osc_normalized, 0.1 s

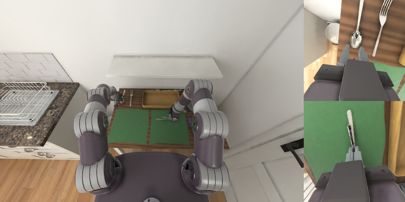R 472 -149 39, 1 26 -97, 100 -1 1, 5. L 632 288 54, 34 -1 -94, -3 -100 0, 30. Base. Head 0 52. Camera 20 0 845, 61 0 -79, 0 -100 0

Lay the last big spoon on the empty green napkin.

[0.000, 0.000, 0.000, 0.000, 0.000, 0.000, 0.89, 0.000, 0.000, 0.000, 0.000, 0.000, 0.000, 0.36, 0.000, 0.000, 0.000, 0.000, 0.000]
